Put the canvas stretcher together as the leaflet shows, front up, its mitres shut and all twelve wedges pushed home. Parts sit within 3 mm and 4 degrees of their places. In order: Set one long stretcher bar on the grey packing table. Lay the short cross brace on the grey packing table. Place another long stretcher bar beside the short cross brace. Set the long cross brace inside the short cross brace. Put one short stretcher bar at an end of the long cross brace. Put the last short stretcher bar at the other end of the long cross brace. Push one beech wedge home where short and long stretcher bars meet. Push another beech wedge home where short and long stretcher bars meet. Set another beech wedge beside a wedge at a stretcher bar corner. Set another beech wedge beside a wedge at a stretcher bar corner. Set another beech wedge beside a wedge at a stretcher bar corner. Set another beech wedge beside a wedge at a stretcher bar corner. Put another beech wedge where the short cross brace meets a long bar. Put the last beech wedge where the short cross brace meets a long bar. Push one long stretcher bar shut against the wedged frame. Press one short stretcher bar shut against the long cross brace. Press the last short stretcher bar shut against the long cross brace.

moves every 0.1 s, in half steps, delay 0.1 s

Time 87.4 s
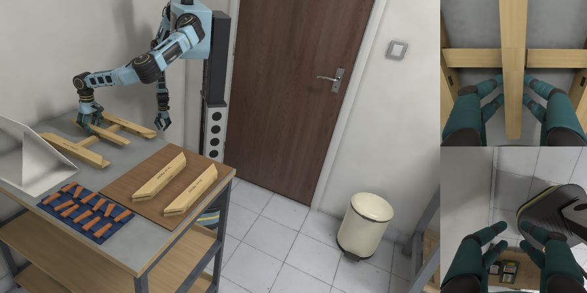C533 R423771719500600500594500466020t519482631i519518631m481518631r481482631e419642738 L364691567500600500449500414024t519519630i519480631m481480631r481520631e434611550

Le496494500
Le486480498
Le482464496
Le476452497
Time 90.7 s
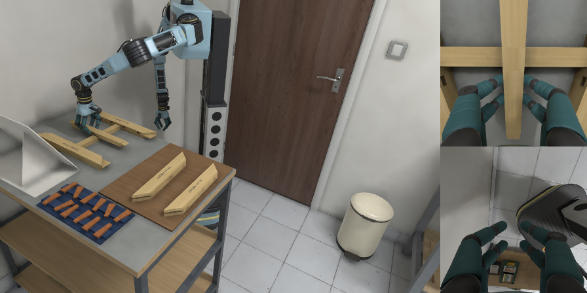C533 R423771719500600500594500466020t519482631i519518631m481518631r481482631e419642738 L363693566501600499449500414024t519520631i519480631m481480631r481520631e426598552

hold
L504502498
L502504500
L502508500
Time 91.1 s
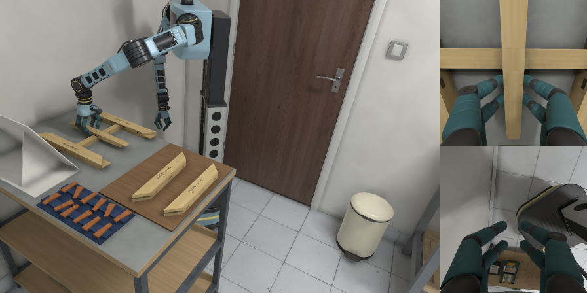C533 R423771719500600500594500466020t519482631i519518631m481518631r481482631e419642738 L363694566501600499449500414024t519519631i519480631m481480631r481520631e426598552

L502510502
L502510502
L502508500
L502506500t500481493i500531483m500532484r500470484
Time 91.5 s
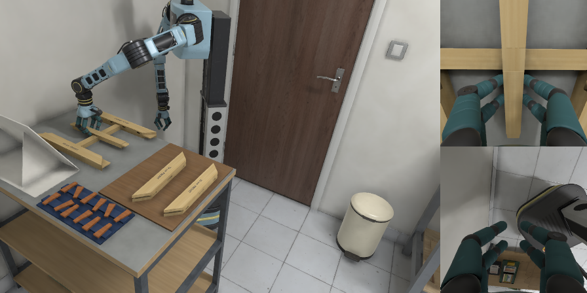C533 R423771719500600500594500466020t519482631i519518631m481518631r481482631e419642738 L363695566501600499449500414023t519520631i519480630m481480631r481520631e426599552

hold
Lt500480493i500532483m500533483r500469484
hold
hold
L502496500
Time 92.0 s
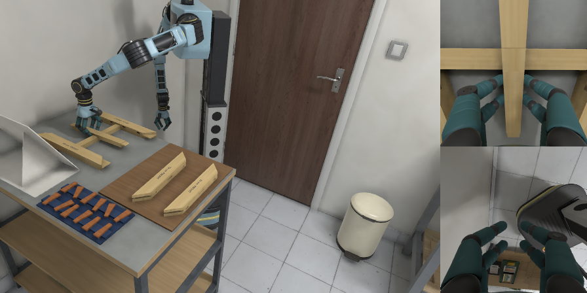C533 R423771719500600500594500466020t519482631i519518631m481518631r481482631e419642738 L363695566502600499449500414023t519519631i519480630m481480631r481520631e425599553

L502488500
L502486500
L500488502
Lt500481493i500531484m500531484r500470484
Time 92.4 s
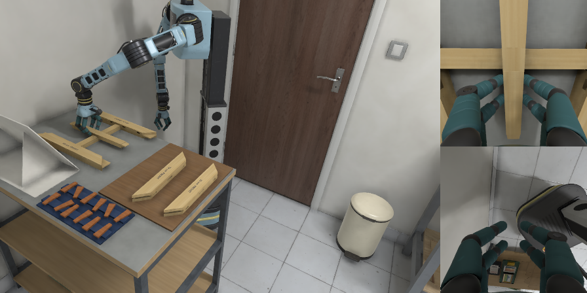C533 R423771719500600500594500466020t519482631i519518631m481518631r481482631e419642738 L363694566501600499449500414024t519520631i519480630m481480631r481520631e426598552

L502498502
L502504500i500530484m500531485r500471485
L502508500
L502510500
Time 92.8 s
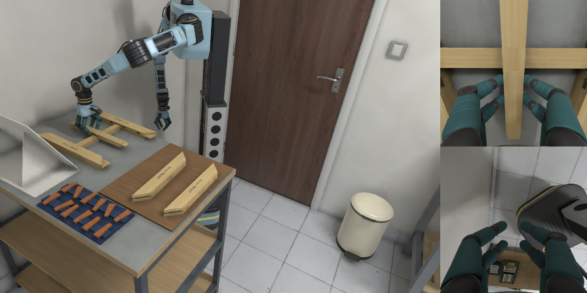C533 R423771719500600500594500466020t519482631i519518631m481518631r481482631e419642738 L363694566501600499449500414024t519520631i519480630m481480631r481520631e426598552

L502510500
hold
hold
hold
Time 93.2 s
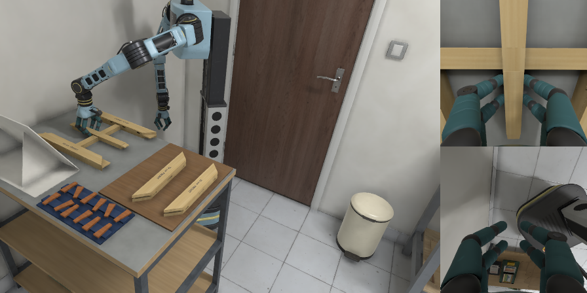C533 R423771719500600500594500466020t519482631i519518631m481518631r481482631e419642738 L363696566501600499449500414024t519520631i519480630m481480631r481520631e425600553

L502500500
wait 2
L504502502
L504506502
hold
L502504500
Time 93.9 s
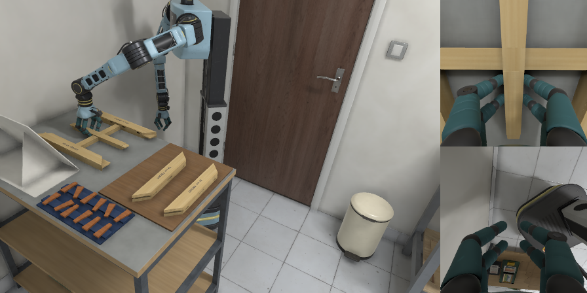C533 R423771719500600500594500466020t519482631i519518631m481518631r481482631e419642738 L363697566501600499449500414024t519520631i519480630m481480631r481520631e425600553

L502500500
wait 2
L502498500500500500500t500490497i500516494m500516494r500484494
Lt500501500i500501500m500501500r500501500
Lt500502500i500498500m500498500r500502500
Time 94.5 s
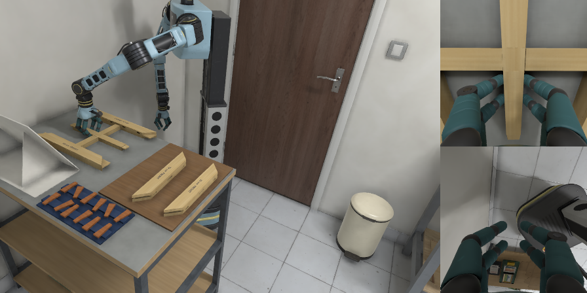C533 R423771719500600500594500466020t519482631i519518631m481518631r481482631e419642738 L363697566501600499449500414025t519520631i519479630m481480631r481521631e425600553

Lt500504500i500496500m500496500r500504500
L502500500t500506500i500494500m500494500r500505500
Lt500506500i500493500m500494500r500506500
Lt500504500i500497500m500496500r500504500
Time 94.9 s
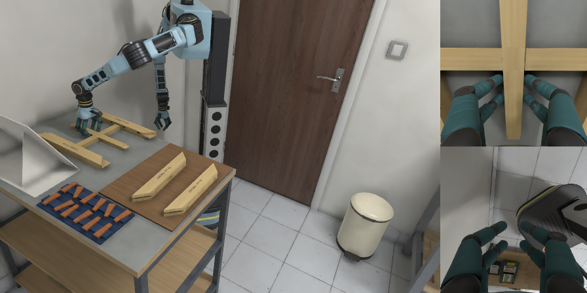C533 R423771719500600500594500466020t519482631i519518631m481518631r481482631e419642738 L363697566501600499449500414036t519526631i519474631m481474631r481526631e425600553

Lt500501500r500502500
L502498500
hold
L502486500
L502464500
L511442495500498500500
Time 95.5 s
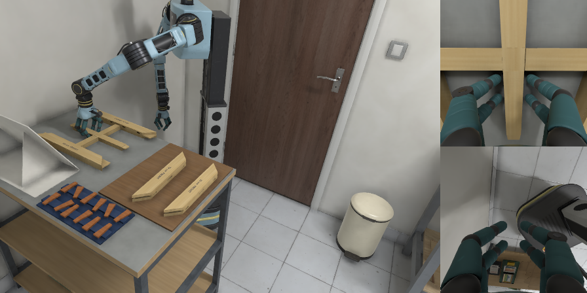C533 R423771719500600500594500466020t519482631i519518631m481518631r481482631e419642738 L363696566501600499449500414039t519528631i519473631m481472631r481528631e426599552

L526426487500492500500
L550430469500484500500
L580446450500472500500
L604462435502464500500
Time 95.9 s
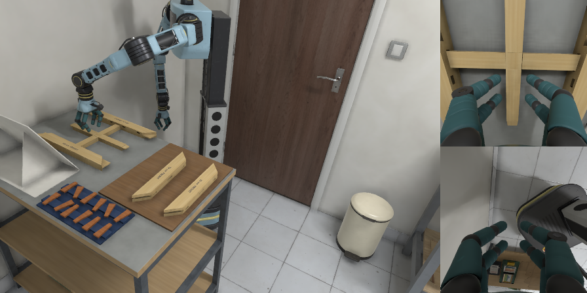C533 R423771719500600500594500466020t519482631i519518631m481518631r481482631e419642738 L367686563501600499453499412039t519528631i519473631m481472631r481528631e433592544

L619472426502460498500e606468433
L623474425502458498500
L625478427500458498500
L623478427500458498500
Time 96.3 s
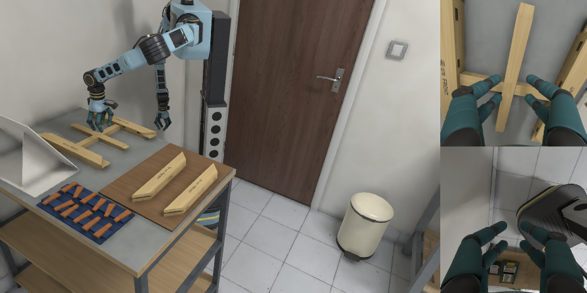C533 R423771719500600500594500466020t519482631i519518631m481518631r481482631e419642738 L386681551500600500474500403039t519528631i519473631m481472631r481528631e453587533

L625480425500458498500
L625482425500456498500
L625484423500456498500
L625488425500456498500
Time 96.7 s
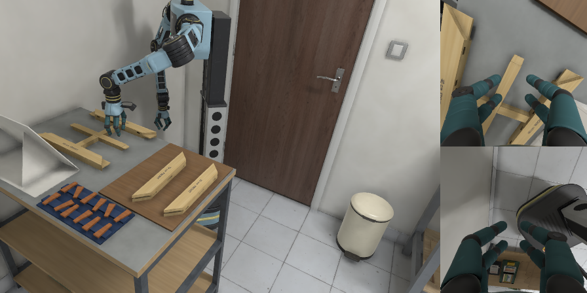C533 R423771719500600500594500466020t519482631i519518631m481518631r481482631e419642738 L403678540500600500494500400039t519528631i519473631m481472631r481528631e470587530

L625488425500458498500
L625490425500458500500
L625492423500458500500
L625494423500456498500
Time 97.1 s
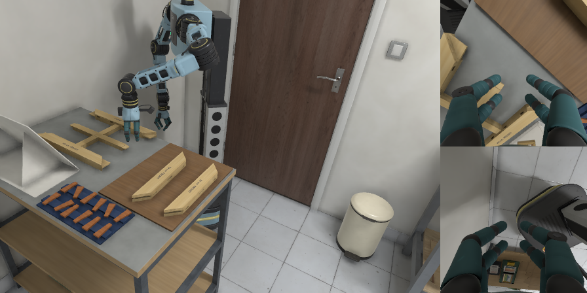C533 R423771719500600500594500466020t519482631i519518631m481518631r481482631e419642738 L425676527500600500522500402039t519528631i519473631m481472631r481528631e497588534

L625494423500456498500e596508545
L625496425498456498500e587512548
L623498425498458500500
L623502427498458500500
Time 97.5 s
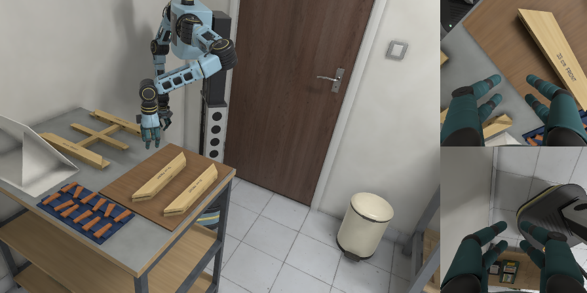C533 R423771719500600500594500466020t519482631i519518631m481518631r481482631e419642738 L446675514500600501545501411039t519528631i519473631m481472631r481528631e512590542

L623504425498458500500
L623504425500458498500e542504535
L623506425498458498500
L623510427500458498500
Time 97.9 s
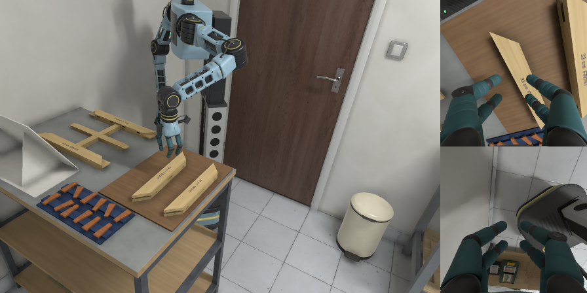C533 R423771719500600500594500466020t519482631i519518631m481518631r481482631e419642738 L466676501500600501565501424039t519528631i519473631m481472631r481528631e520590547

L621514425498458500500
L618522428498458500500e504514504
L612532432498460500500e492522495
L590532445498468498500e489524495
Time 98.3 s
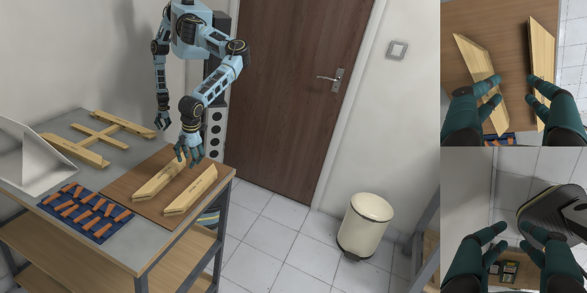C533 R424771719500600500594500466020t519482631i519518631m481518631r481482631e419642738 L486679489499600501581501441039t519528631i519473631m481472631r481528631e521592549

L554522468e489516493
L524508486
hold
hold
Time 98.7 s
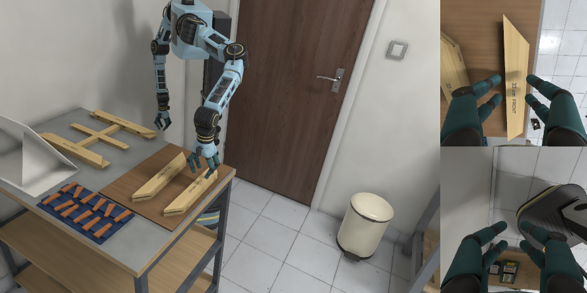C533 R424771719500600500594500466020t519482631i519518631m481518631r481482631e419642738 L495682483500600501587501451039t519528631i519473631m481472631r481528631e519594548

hold
hold
hold
L498500502
hold
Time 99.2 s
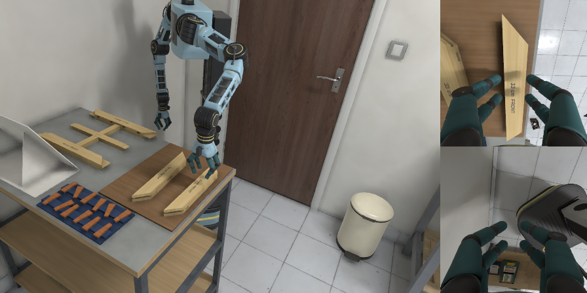C533 R424771719500600500594500466020t519482631i519518631m481518631r481482631e419642738 L495682483500600500587500451039t519528631i519473631m481472631r481528631e519594548

hold
hold
L502508500t500506500i500494500m500494500r500506500
L504516500498500500500t500508500i500492500m500492500r500508500
L504516500
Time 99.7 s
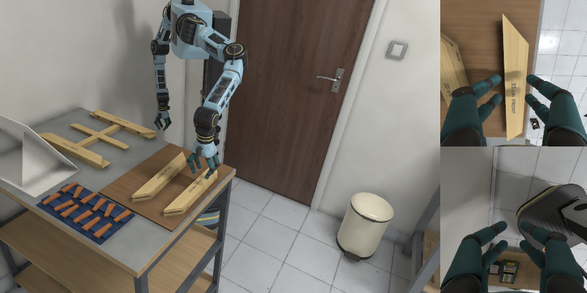C533 R424771719500600500594500466020t519482631i519518631m481518631r481482631e419642738 L495683483500600500587500451043t519530631i519471631m481470631r481530631e519595548

L502512500
L502524502
L500538502
L500548502
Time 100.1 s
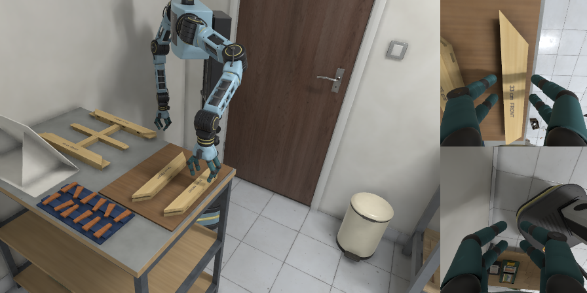C533 R424771719500600500594500466020t519482631i519518631m481518631r481482631e419642738 L495687483500600500587500451054t519535631i519465631m481465631r481535631e518596547

L500544502
L500528502
hold
L500502502
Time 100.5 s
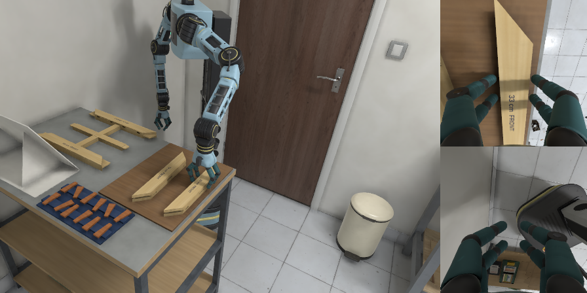C533 R423771719500600500594500466020t519482631i519518631m481518631r481482631e419642738 L495693483500600500587500451054t519535631i519465631m481465631r481535631e515598545

hold
hold
Lt500495500i500505500m500505500r500495500
hold
Lt500495500r500495500
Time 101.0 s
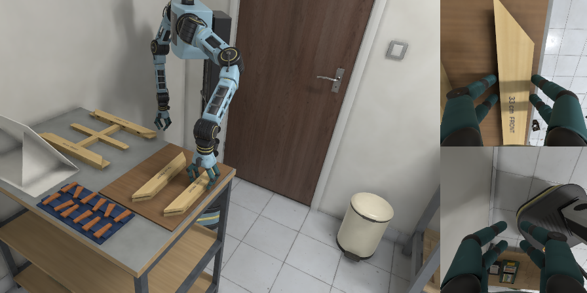C533 R424771719500600500594500466020t519482631i519518631m481518631r481482631e419642738 L495694483500600500587500451053t519535631i519465631m481465631r481535631e515598545

Lt500495500i500505500m500505500r500495500
Lt500499500m500505500r500495500
Lt500501500i500504500m500505500r500495500
Lt500494499i500508499m500508499r500491499
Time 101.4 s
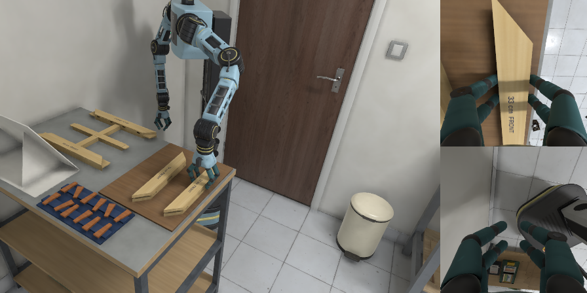C533 R424771719500600500594500466020t519482631i519518631m481518631r481482631e419642738 L495694483500600500587500451043t519530631i519471631m481471631r481529631e515598545

Lt500481495i500527492m500527492r500473491
Lt500470488i500541480m500541480r500458479
Lt500471488i500542479m500542478r500457478
Lt500475490i500538482m500538482r500462482
Lt500478492i500535485m500535484r500466485
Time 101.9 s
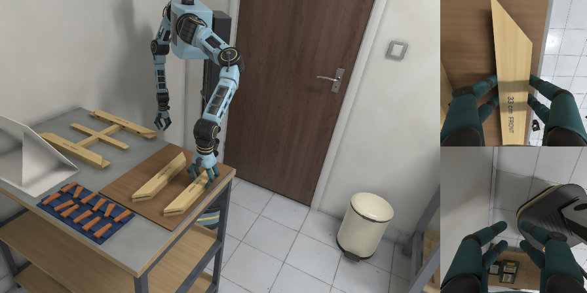C533 R424771719500600500594500466020t519482631i519518631m481518631r481482631e419642738 L495694483500600500587500451038t519527630i519472631m481472631r481527631e515598545

Lt500480493i500533486m500533486r500468486
Lt500480494i500531488m500531487r500469488
L500496502t500481494m500531488r500470488
L500480502i500530488m500530488
L498464504500502500500
L487450509500516500500i500530489r500471489e519482510
L474446515500530500500t500482495e521480512
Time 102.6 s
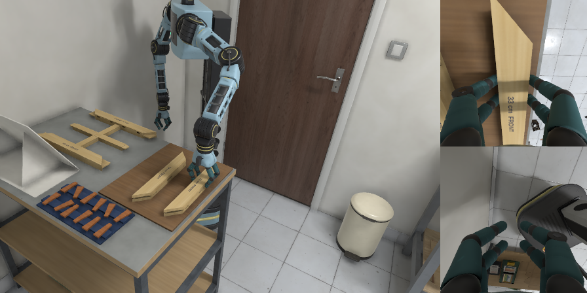C533 R424771719500600500594500466020t519482631i519518631m481518631r481482631e419642738 L495691483500600500587500450039t519527630i519472631m481472631r481527631e517596546

L464446520500542500500e519480512
L459452522500548500500e515480510
L455464521500550500500e508484505
L455474521500550500500e504490502
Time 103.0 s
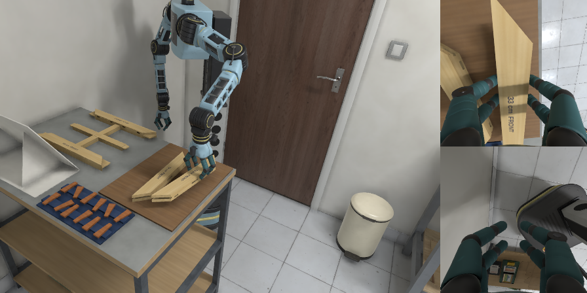C533 R424771719500600500594500466020t519482631i519518631m481518631r481482631e419642738 L489682486500600499573499431039t519527630i519472631m481472631r481527631e520593548

L455484521500550500500
L457490523500550500500
L457494523500550500500
L457494523500550500500
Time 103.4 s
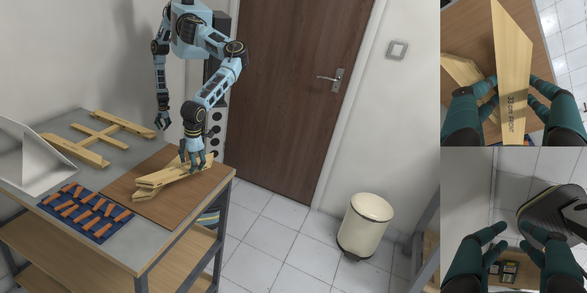C533 R424771719500600500594500466020t519482631i519518631m481518631r481482631e419642738 L483680489501600499553499415039t519527630i519472631m481472631r481527631e519592547

L455494523500552500500
L455494523500550502500e493500493
L455496523500550502500e494502495
L457496523502550502500e489502491
